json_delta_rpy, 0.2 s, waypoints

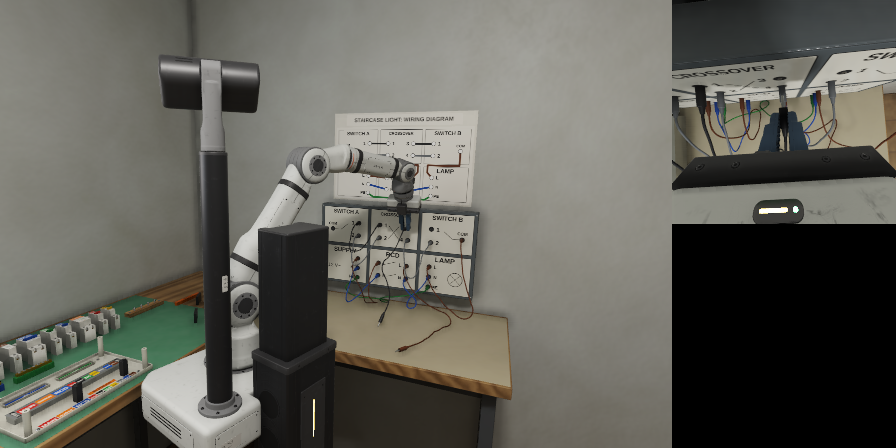R -62 -660 322, 11 -41 -91, -96 -27 0, 10. Base. Camera -730 605 556, 61 -78 -16, -79 -62 2

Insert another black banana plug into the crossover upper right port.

{"arm": {"position": {"x": 1.8, "y": -7.0, "z": -1.7}, "rotation": {"roll": -0.5, "pitch": 0.2, "yaw": -0.1}, "grip": 0.00}, "base": {"forward": 0.4, "left": 0.0, "turn_left": 0.0}}
